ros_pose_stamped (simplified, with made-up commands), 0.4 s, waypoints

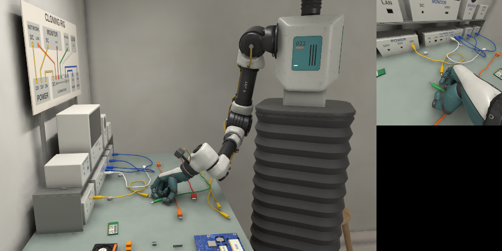R 311 -428 0, 49 -17 -86, -33 -94 0, 11, tips 17 29 107, 17 66 108, 6 43 74, -10 40 66, -21 39 60. Base. Camera 1146 42 470, -90 -39 -21, -40 92 0
pose: {position: {x: 0.3113, y: -0.4281, z: 0.0002}, orientation: {x: 0.950, y: -0.164, z: 0.263, w: 0.046}}
gripper: {position: 0.0109}
thumb: {thumb_x: 0.0171, thumb_y: 0.0285, thumb_z: 0.1066}
index: {index_x: 0.0173, index_y: 0.0656, index_z: 0.1081}
middle: {middle_x: 0.0062, middle_y: 0.0431, middle_z: 0.0738}
ring: {ring_x: -0.0096, ring_y: 0.0398, ring_z: 0.0660}
little: {little_x: -0.0215, little_y: 0.0387, little_z: 0.0599}
base: {forward: 0.0000, left: 0.0000, turn_left: 0.000}

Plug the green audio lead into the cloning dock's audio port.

pose: {position: {x: 0.3140, y: -0.4284, z: -0.0041}, orientation: {x: 0.935, y: -0.232, z: 0.258, w: 0.066}}
gripper: {position: 0.0111}
thumb: {thumb_x: 0.0171, thumb_y: 0.0284, thumb_z: 0.1066}
index: {index_x: 0.0171, index_y: 0.0653, index_z: 0.1080}
middle: {middle_x: 0.0062, middle_y: 0.0432, middle_z: 0.0741}
ring: {ring_x: -0.0097, ring_y: 0.0398, ring_z: 0.0660}
little: {little_x: -0.0213, little_y: 0.0387, little_z: 0.0599}
base: {forward: 0.0001, left: -0.0001, turn_left: 0.000}
